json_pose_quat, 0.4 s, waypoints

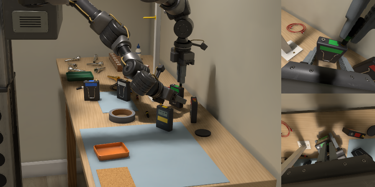R 597 -37 910, 0 0 -100, 30 -95 0, 9. L 588 -18 823, 73 48 -48, 55 -83 0, 65. Base. Camera 243 -1765 1463, 11 94 -33, 99 -10 2
{"right": {"position": [0.597, -0.037, 0.910], "rotation": [0.000, 0.988, 0.154, 0.000], "gripper": 0.009}, "left": {"position": [0.588, -0.018, 0.823], "rotation": [0.147, -0.824, -0.249, -0.488], "gripper": 0.065}, "base": [0.000, 0.000, 0.000]}

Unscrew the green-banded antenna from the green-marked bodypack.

{"right": {"position": [0.596, -0.037, 0.910], "rotation": [0.002, 0.807, 0.591, -0.003], "gripper": 0.000}, "left": {"position": [0.588, -0.018, 0.824], "rotation": [0.151, -0.821, -0.253, -0.488], "gripper": 0.055}}
